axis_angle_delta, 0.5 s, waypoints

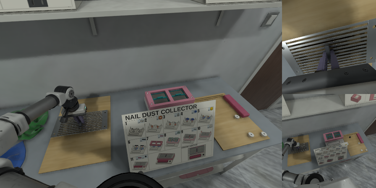R 732 238 51, -1 0 -100, 4 100 0, 11. Base. Camera 251 -17 673, 70 -15 -70, -21 -98 0

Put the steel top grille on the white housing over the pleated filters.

position: 0.8 -8.5 5.0; gripper: 0.0
